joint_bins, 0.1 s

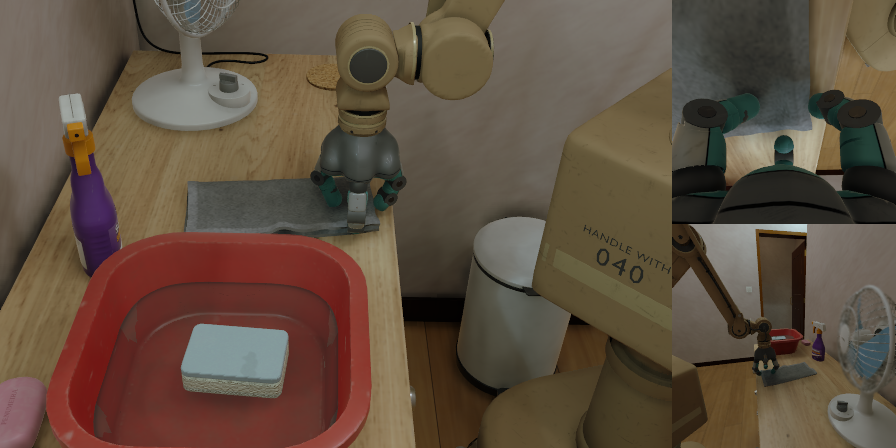R joints 42 45 156 0 90 -144, 396 -334 31, 0 0 -100, -21 98 0, 52, tips 0 -36 119, 32 18 120, -32 18 120. Torso joints 100. Camera 1014 226 624, -57 -56 -60, -71 70 3

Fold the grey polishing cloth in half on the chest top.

128 128 128 128 128 128 101 128 128 128 128 128 128 128 128 128 128
